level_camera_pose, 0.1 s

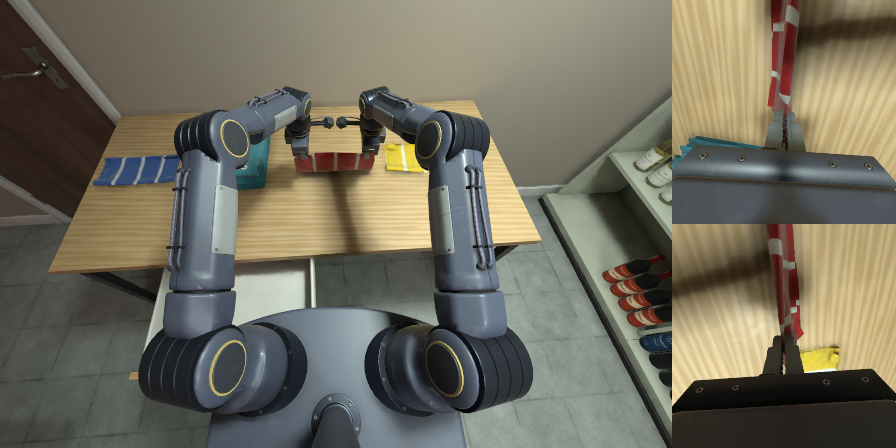R 100 675 648, 0 99 16, -1 -16 99, 3. L -106 675 645, 0 99 16, 2 16 -99, 3. Base. Head 0 60. Camera 1592, 0 87 49, 100 0 0
R525669412500599516499484599003 L474669411500599516502516401003 B500500500 E500500

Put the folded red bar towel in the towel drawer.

R525664409500599516499484599004 L474664408500599516502516401000
